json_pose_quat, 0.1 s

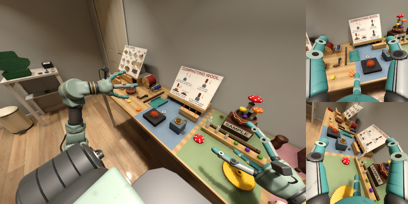R 433 -36 189, 54 83 -13, 84 -54 4, 142, tips 0 -82 147, 71 41 147, -71 41 147. L 384 478 272, 95 -24 -20, -16 -92 35, 142, tips 0 82 147, 71 -41 147, -71 -41 147. Base. Head 40 36. Camera 89 54 524, 62 52 -59, 64 -77 0
{"right": {"position": [0.433, -0.036, 0.189], "rotation": [0.303, -0.653, -0.374, -0.584], "gripper": 0.142, "thumb": [0.000, -0.082, 0.147], "index": [0.071, 0.041, 0.147], "middle": [-0.071, 0.041, 0.147]}, "left": {"position": [0.384, 0.478, 0.272], "rotation": [0.192, 0.772, 0.047, 0.604], "gripper": 0.142, "thumb": [0.000, 0.082, 0.147], "index": [0.071, -0.041, 0.147], "middle": [-0.071, -0.041, 0.147]}, "base": [0.000, 0.000, 0.000], "head": [0.699, 0.633]}

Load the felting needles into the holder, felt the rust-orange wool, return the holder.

{"right": {"position": [0.434, -0.035, 0.189], "rotation": [0.303, -0.653, -0.375, -0.584]}, "left": {"position": [0.385, 0.479, 0.272], "rotation": [0.193, 0.772, 0.047, 0.604]}, "base": [0.014, 0.050, -0.020]}
